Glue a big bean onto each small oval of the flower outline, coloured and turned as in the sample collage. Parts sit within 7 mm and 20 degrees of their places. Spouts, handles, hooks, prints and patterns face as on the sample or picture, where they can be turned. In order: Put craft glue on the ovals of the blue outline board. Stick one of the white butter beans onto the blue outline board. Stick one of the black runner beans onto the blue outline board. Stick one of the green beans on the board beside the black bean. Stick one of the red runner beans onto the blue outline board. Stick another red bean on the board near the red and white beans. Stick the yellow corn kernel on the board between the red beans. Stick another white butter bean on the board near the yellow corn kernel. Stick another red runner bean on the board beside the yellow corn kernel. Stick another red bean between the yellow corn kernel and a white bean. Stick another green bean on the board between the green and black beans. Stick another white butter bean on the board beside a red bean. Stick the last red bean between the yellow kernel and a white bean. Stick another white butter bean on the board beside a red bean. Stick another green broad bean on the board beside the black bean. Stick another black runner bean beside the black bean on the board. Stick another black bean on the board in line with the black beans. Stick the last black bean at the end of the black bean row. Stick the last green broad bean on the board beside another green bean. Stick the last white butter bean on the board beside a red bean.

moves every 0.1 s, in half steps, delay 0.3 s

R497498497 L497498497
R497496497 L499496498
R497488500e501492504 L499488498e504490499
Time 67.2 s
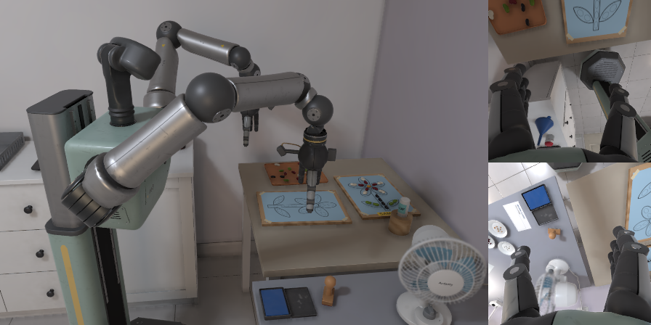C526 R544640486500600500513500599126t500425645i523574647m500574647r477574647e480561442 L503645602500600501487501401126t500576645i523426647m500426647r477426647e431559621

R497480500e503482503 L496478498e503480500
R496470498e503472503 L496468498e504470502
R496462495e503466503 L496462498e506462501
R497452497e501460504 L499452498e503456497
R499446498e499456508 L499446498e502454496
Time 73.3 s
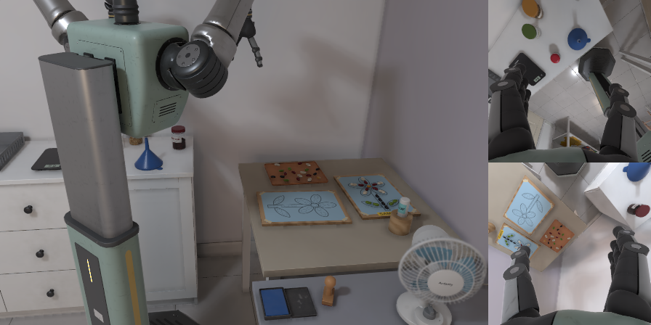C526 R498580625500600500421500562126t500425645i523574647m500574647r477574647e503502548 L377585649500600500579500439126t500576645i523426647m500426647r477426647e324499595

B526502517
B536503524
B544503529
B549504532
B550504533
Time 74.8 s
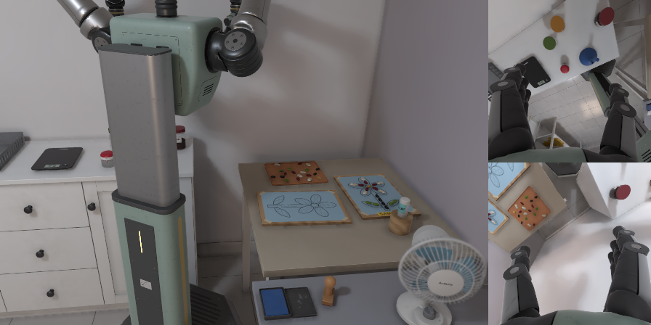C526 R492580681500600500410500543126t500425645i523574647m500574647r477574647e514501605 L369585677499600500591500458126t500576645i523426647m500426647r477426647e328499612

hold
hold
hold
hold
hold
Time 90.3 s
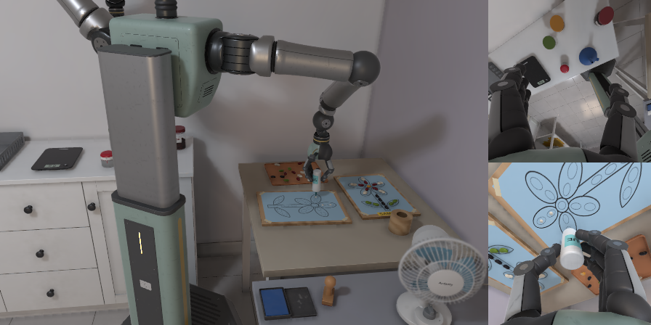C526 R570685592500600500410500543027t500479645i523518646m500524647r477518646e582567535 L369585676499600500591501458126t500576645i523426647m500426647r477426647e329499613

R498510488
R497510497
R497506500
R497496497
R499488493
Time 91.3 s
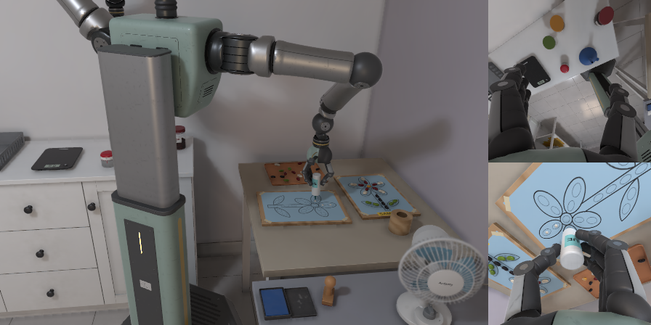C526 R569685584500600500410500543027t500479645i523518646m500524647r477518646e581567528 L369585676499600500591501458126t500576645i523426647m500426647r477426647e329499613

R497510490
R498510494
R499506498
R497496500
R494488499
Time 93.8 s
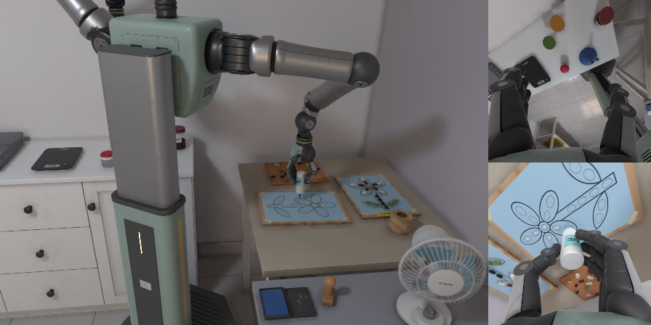C526 R554685587500600500410500543027t500479645i523518646m500524647r477518646e582568535 L369585676499600500591501458126t500576645i523426647m500426647r477426647e329499613

R502512496
R502512496
R500506497
R497496497
R495486494
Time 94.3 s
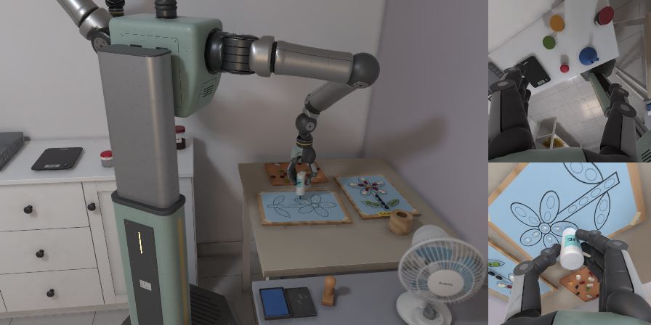C526 R554687587500600500410500543027t500479645i523518646m500524647r477518646e582568535 L369585676499600500591501458126t500576645i523426647m500426647r477426647e329499613

R486484480
R476488468
R471494459
R473500460
R480508472
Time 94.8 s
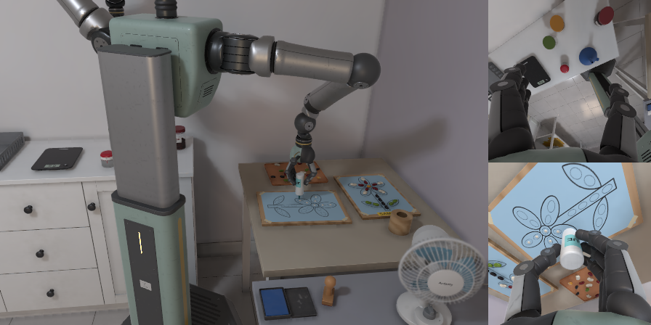C526 R552685584500600500410500543027t500479645i523518646m500524647r477518646e581568533 L369585676499600500591501458126t500576645i523426647m500426647r477426647e329499613

R489512486500498500500
R496510495
R497506497
R497496497
R496488498
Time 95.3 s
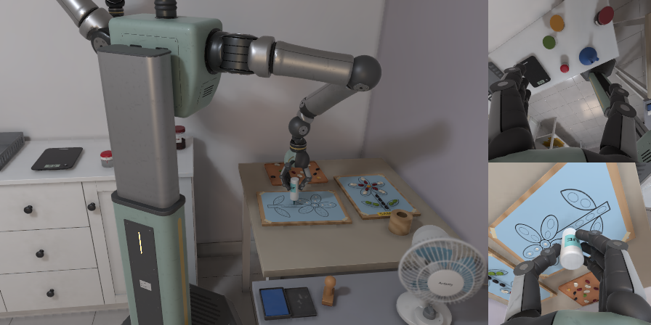C526 R547687577500600500409500542027t500479645i523518646m500524647r477518646e581569528 L369585676499600500591501458126t500576645i523426647m500426647r477426647e329499613

R486486499
R476488496
R472494497
R472500497
R479506496
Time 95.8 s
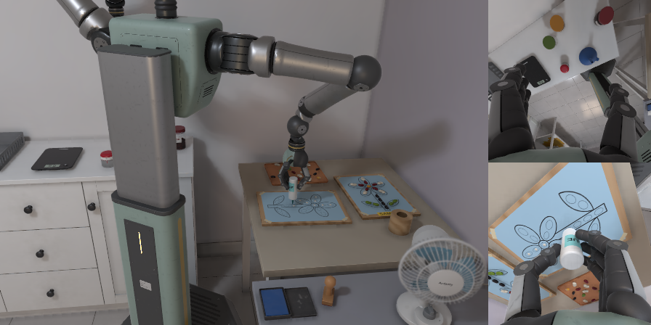C526 R545685577500600500409500542027t500479645i523518646m500524647r477518646e581569528 L369585676499600500591501458126t500576645i523426647m500426647r477426647e329499613

R490510498
R496510498
R499506498
R499498498
R497488503
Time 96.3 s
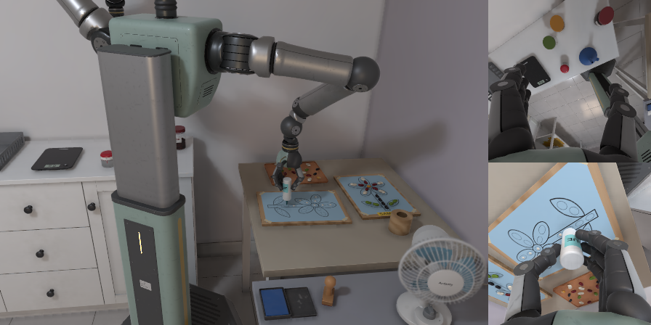C526 R540686577500600500409500542027t500479645i523518646m500524647r477518646e581570532 L369585676499600500591501458126t500576645i523426647m500426647r477426647e329499613

R494484515
R489486527
R485492535
R485496538
R485500538
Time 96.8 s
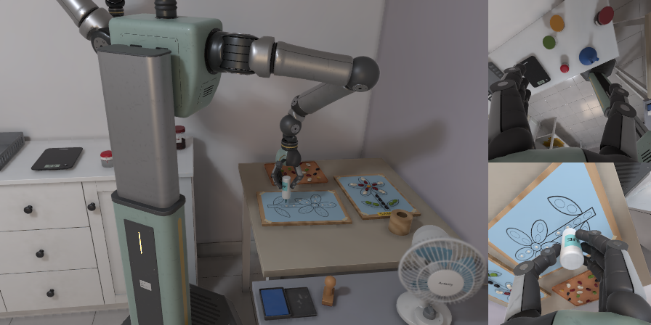C526 R539685579500600500409500542027t500479645i523518646m500524647r477518646e581570533 L369585676499600500591501458126t500576645i523426647m500426647r477426647e329499613

R484504537t500506498m500492498
R489508524
R496510508
R498510501
R499506498
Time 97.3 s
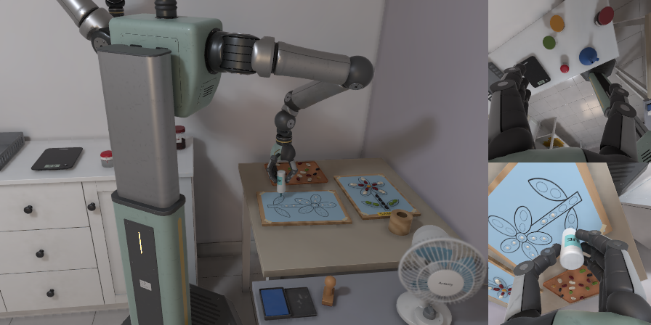C526 R535685589500600500409500542027t500479645i523518646m500524647r477518646e581573546 L369585676499600500591501458126t500576645i523426647m500426647r477426647e329499613

R499496496
R498488494
R494486487
R488488479
R484494474
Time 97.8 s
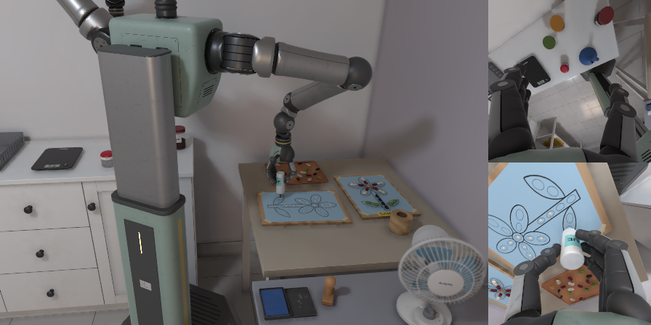C526 R535687590500600500409500542027t500479645i523518646m500524647r477518646e581574549 L369585676499600500591501458126t500576645i523426647m500426647r477426647e329499613

R486502473
R491508479
R494510489
R497508497
R499506498
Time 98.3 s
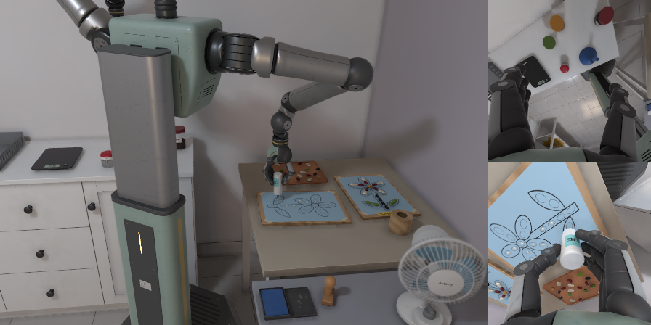C526 R532685584500600500409500542027t500479645i523518646m500524647r477518646e581574545 L369585676499600500591501458126t500576645i523426647m500426647r477426647e329499613

R500498497
R501488494
R503484485
R504486473
R506494467
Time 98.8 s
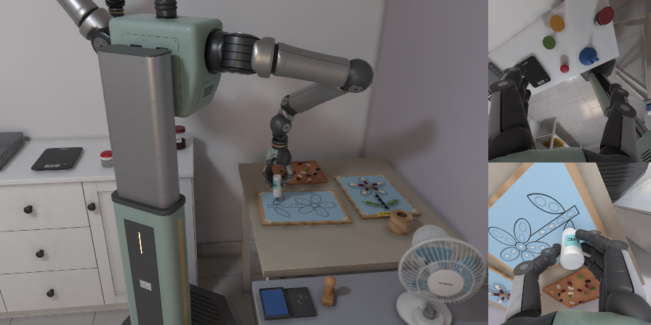C526 R532687584500600500409500542027t500479645i523518646m500524647r477518646e581575545 L369585676499600500591501458126t500576645i523426647m500426647r477426647e329499613

R507502468
R505508478
R501510489
R499510496
R499506498
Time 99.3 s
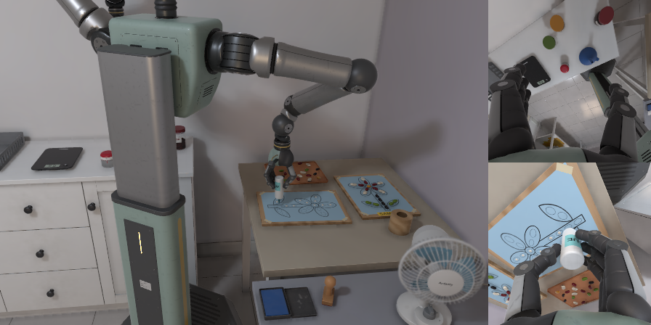C526 R533685577500600500409500542027t500479645i523518646m500524647r477518646e581573537 L369585676499600500591501458126t500576645i523426647m500426647r477426647e329499613

R499496498
R496488498
R485486497
R476488496
R470494498
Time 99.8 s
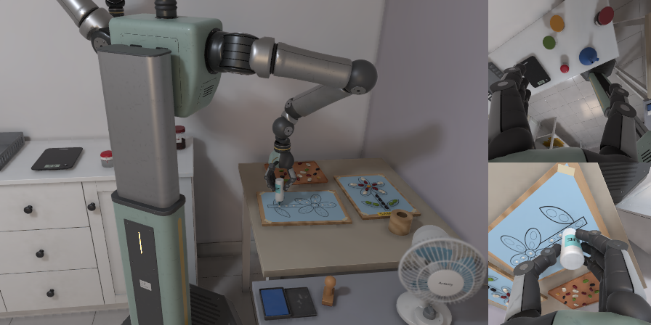C526 R533686576500600500409500542027t500479645i523518646m500524647r477518646e581573536 L369585676499600500591501458126t500576645i523426647m500426647r477426647e329499613

R469498497
R479500496
hold
hold
hold
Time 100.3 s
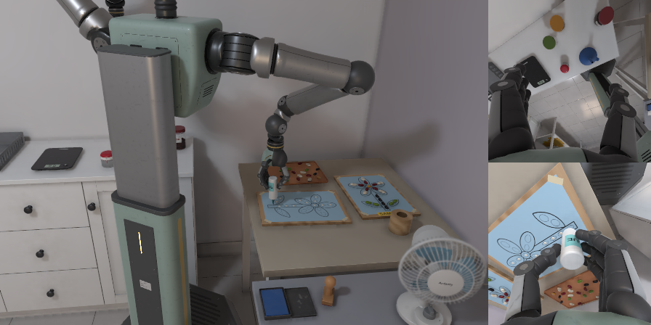C526 R526685576500600500409500542027t500479645i523518646m500524647r477518646e581575541 L369585676499600500591501458126t500576645i523426647m500426647r477426647e329499613

R500506497
R500512497
R500510497
R500506497
R500498497
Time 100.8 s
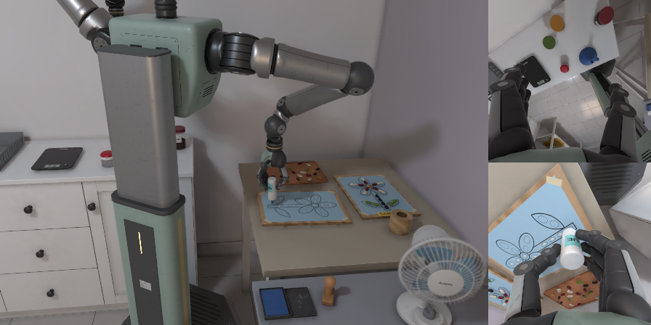C526 R526685576500600500409500542027t500479645i523518646m500524647r477518646e581576541 L369585676499600500591501458126t500576645i523426647m500426647r477426647e329499613

R502488493
R510484484
R521488475
R526496468
R526502468
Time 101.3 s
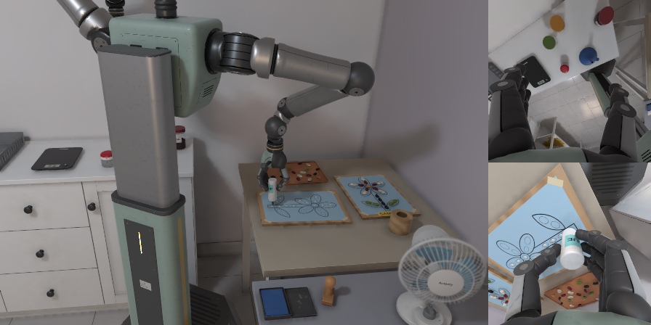C526 R527686575500600500409500542027t500479645i523518646m500524647r477518646e581576540 L369585676499600500591501458126t500576645i523426647m500426647r477426647e329499613

R518506478
R508510488
R502510496
R502506499
R499496498
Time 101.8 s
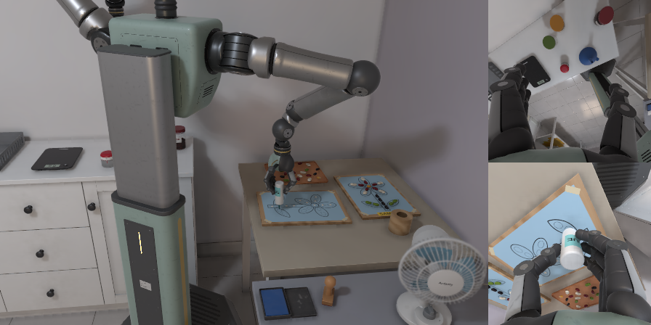C526 R532686568500600500409500542027t500479645i523518646m500524647r477518646e580572528 L369585676499600500591501458126t500576645i523426647m500426647r477426647e329499613

R501488494
R508486488
R515488480
R517494476
R517502476
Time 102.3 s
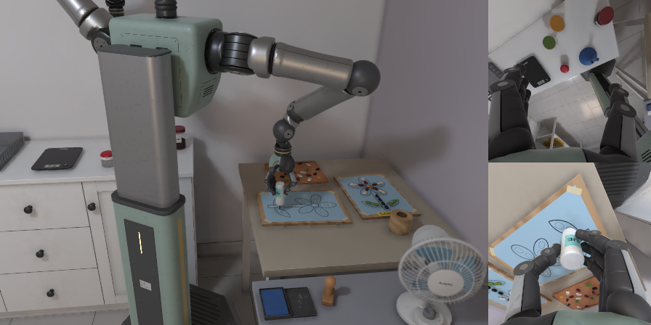C526 R533686567500600500409500542027t500479645i523518646m500524647r477518646e580572526 L369585676499600500591501458126t500576645i523426647m500426647r477426647e329499613

R512508483
R505510491
R502508496
R500506497
R500498500
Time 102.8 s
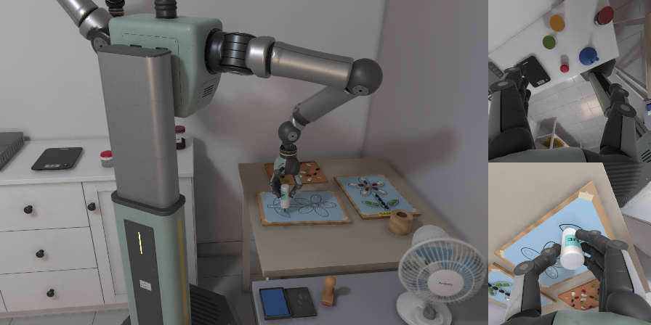C526 R537686562500600500409500542027t500479645i523518646m500524647r477518646e578569518 L369585676499600500591501458126t500576645i523426647m500426647r477426647e329499613

R504488502
R522484505
R539486510
R548492515
R551498515
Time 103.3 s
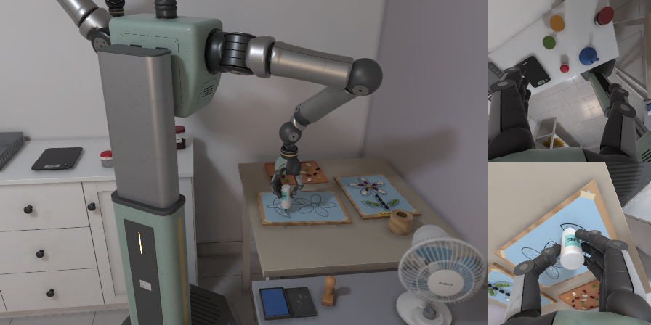C526 R538686563500600500409500542027t500479645i523518646m500524647r477518646e578569517 L369585676499600500591501458126t500576645i523426647m500426647r477426647e329499613

R555500517
R552502517
R533506509
R514510504
R503510500
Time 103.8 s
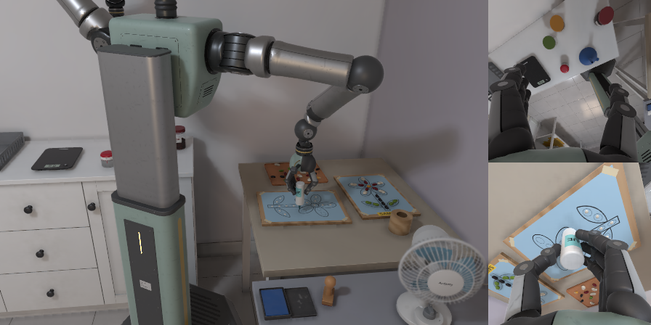C526 R552685567500600500409500542027t500479645i523518646m500524647r477518646e577566514 L369585676499600500591501458126t500576645i523426647m500426647r477426647e329499613

R499506498
R500496497
R503488500
R509484508
R517486515
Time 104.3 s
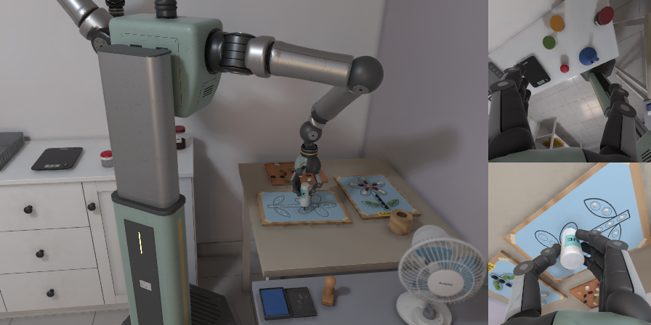C526 R556687568500600500409500542027t500479645i523518646m500524647r477518646e578567515 L369585676499600500591501458126t500576645i523426647m500426647r477426647e329499613

R522494518
R524502519
R514508511
R505510506
R500510500
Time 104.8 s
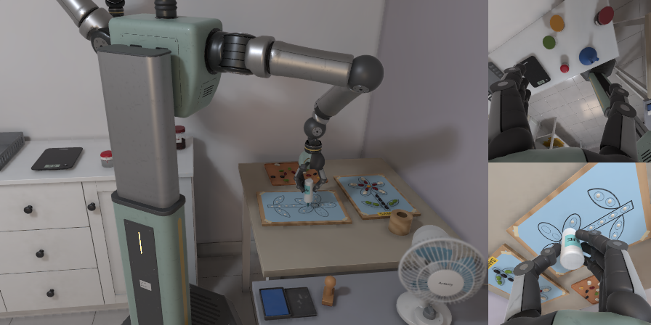C526 R560685571500600500409500542027t500479645i523518646m500524647r477518646e578566515 L369585676499600500591501458126t500576645i523426647m500426647r477426647e329499613

R499506498
R500496497
R503486497
R515484496
R528488493
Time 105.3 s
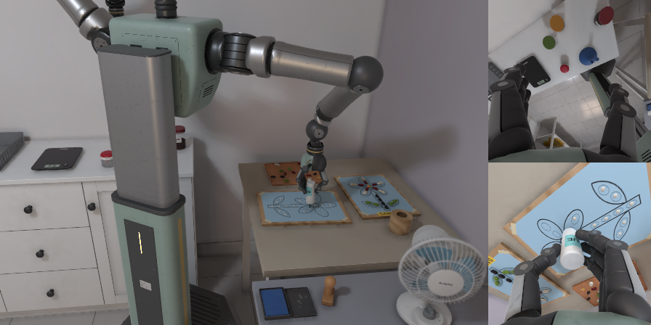C526 R562687573500600500409500542027t500479645i523518646m500524647r477518646e578567518 L369585676499600500591501458126t500576645i523426647m500426647r477426647e329499613

R535494489500502500500
R532500489
R522506492
R510510497
R503510497
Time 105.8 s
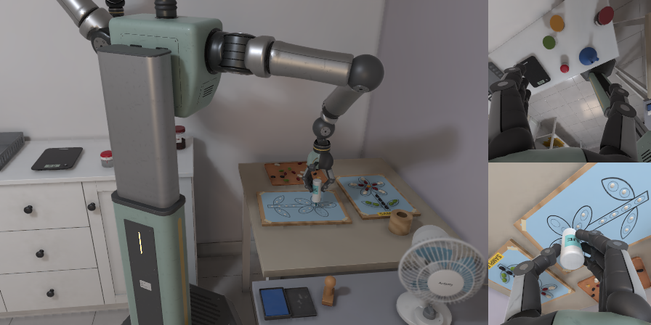C526 R568685571500600500410500543027t500479645i523518646m500524647r477518646e578566515 L369585676499600500591501458126t500576645i523426647m500426647r477426647e329499613

R499506498
R500496497
R501488494
R503484485
R508486475
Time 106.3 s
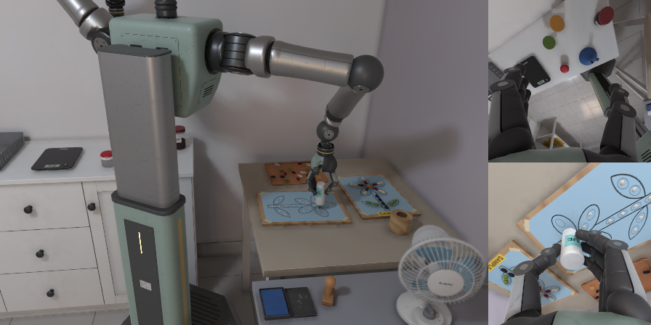C526 R570687571500600500410500543027t500479645i523518646m500524647r477518646e578566515 L369585676499600500591501458126t500576645i523426647m500426647r477426647e329499613

R512492467
R510500468
R506500479
hold
hold
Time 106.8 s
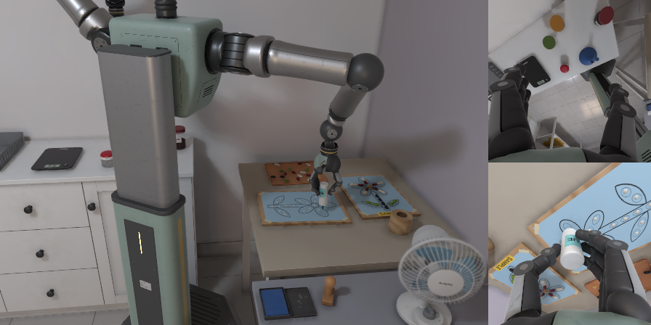C526 R573685565500600500410500543027t500479645i523518646m500524647r477518646e576564509 L369585676499600500591501458126t500576645i523426647m500426647r477426647e329499613

hold
hold
hold
R497500497
hold
hold
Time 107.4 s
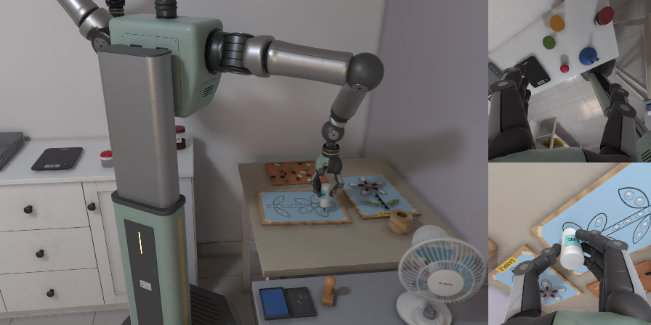C526 R573685563500600500410500543027t500479645i523518646m500524647r477518646e575563507 L369585676499600500591501458126t500576645i523426647m500426647r477426647e329499613

hold
R498498501
R497498505
R497504503
R497510500
R499510498
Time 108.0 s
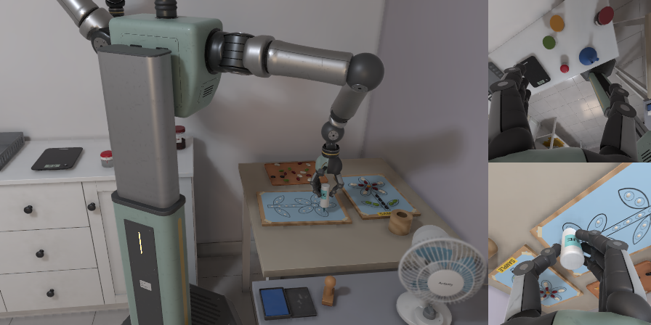C526 R573685563500600500410500543027t500479645i523518646m500524647r477518646e575563508 L369585676499600500591501458126t500576645i523426647m500426647r477426647e329499613

R500506500
R499494498
R502480496
R513464494
R528452490e486494467 Le500500500
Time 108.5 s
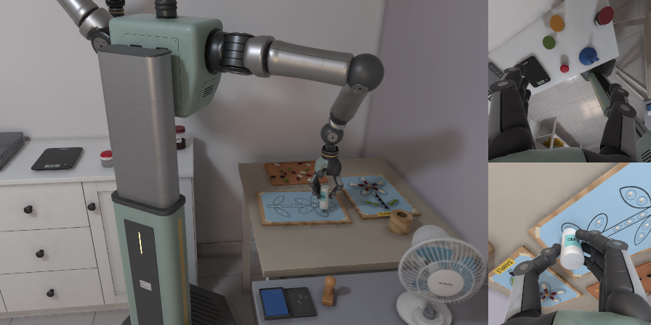C526 R573687564500600500410500543027t500479645i523518646m500524647r477518646e576564509 L369585676499600500591501458126t500576645i523426647m500426647r477426647e329499613

R550448485
R569448480
R582460471
R594472470
R595484471
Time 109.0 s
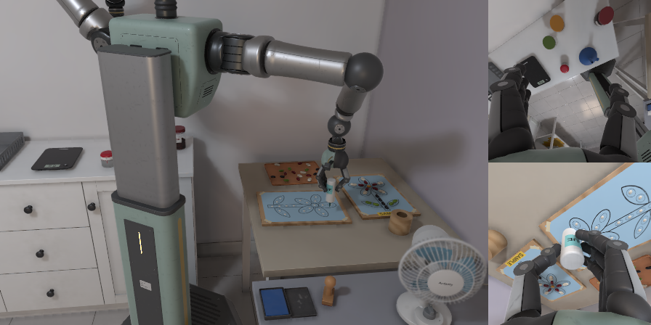C526 R579677562500600501410500543027t500479645i523518646m500524647r477518646e572562502 L369585676499600500591501458126t500576645i523426647m500426647r477426647e329499613

R595494471
R597498470
R595498471
R592498471
R591498472499500498500
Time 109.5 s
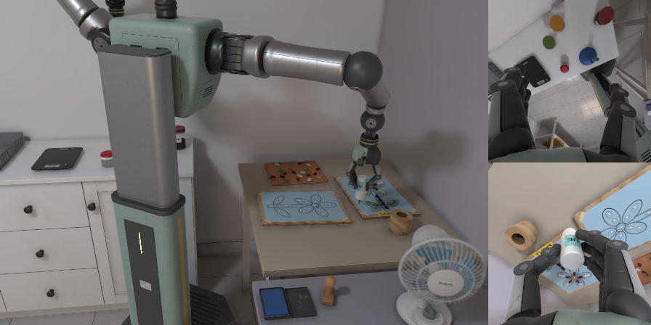C526 R602671555500600501410499543027t500479645i523518646m500524647r477518646e571561500 L369585676499600500591501458126t500576645i523426647m500426647r477426647e329499613

R579498474
R564498481
R543498486
R525498490500500500500
R511496494
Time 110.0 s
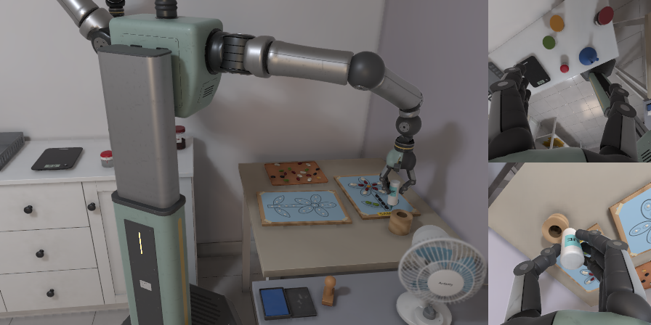C526 R628671547500600500409500543027t500479645i523518646m500524647r477518646e576563510 L369585676499600500591501458126t500576645i523426647m500426647r477426647e329499613

hold
hold
hold
R502510499
R503524497
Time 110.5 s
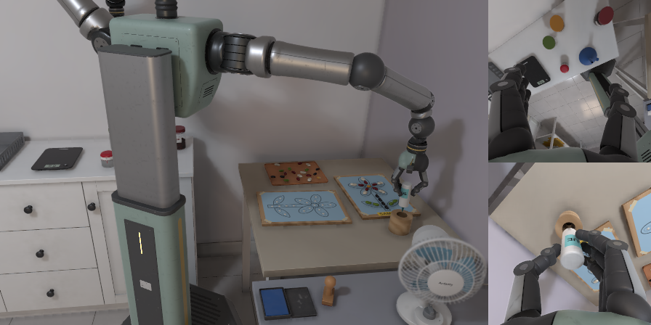C526 R637671544500600500409500542027t500479645i523518646m500524647r477518646e578564516 L369585676499600500591501458126t500576645i523426647m500426647r477426647e329499613

R500532497499500498500
R497532500
R497528500
R499522498
R496522498e505504516
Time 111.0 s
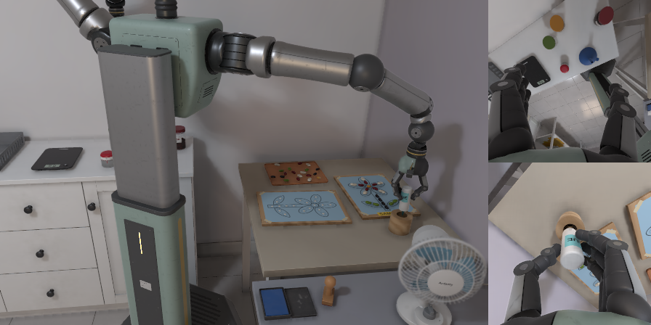C526 R638676544500600500409500542027t500479645i523518646m500524647r477518646e579566518 L369585676499600500591501458126t500576645i523426647m500426647r477426647e329499613

R497524500
R498520501
R497516497
hold
R497500500
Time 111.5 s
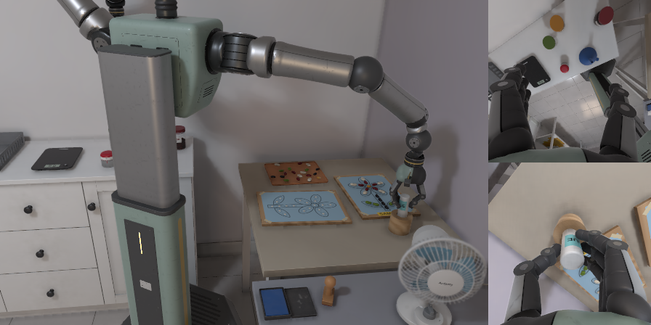C526 R638684544500600500409500542027t500479645i523518646m500524647r477518646e580568523 L369585676499600500591501458126t500576645i523426647m500426647r477426647e329499613

hold
hold
hold
hold
Rt500503500i500504502m500495500r500504502
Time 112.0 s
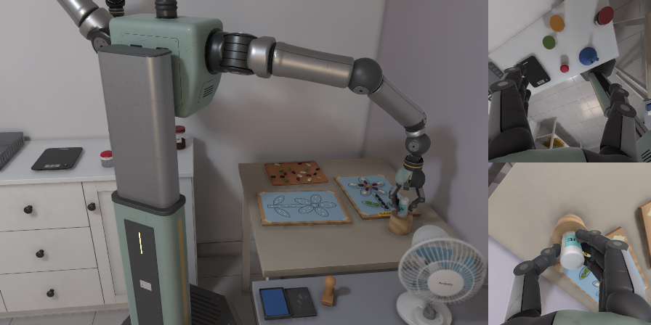C526 R638686544501600500409501542027t500479645i523518646m500524647r477518646e580569524 L369585676499600500591501458126t500576645i523426647m500426647r477426647e329499613

Rt500491504i500521505m500509503r500521505
Rt500467506i500547503m500527504r500547503
Rt500454502i500571488m500541502r500571488
Rt500456497m500538497
Rt500469494m500527495
Ri500513492r500513492
Rt500491497i500512491r500512491
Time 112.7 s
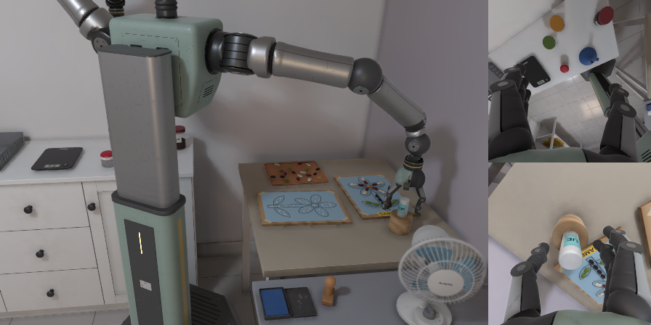C526 R638686544501600500409501542073t500456651i523560650m500547652r477560650e580569524 L369585676499600500591501458126t500576645i523426647m500426647r477426647e329499613

hold
R497492500t500501499i500507494m500497499r500507494
R497484500t500506500m500494500
R499470498t500509500m500491500
R499458498t500510500m500490500
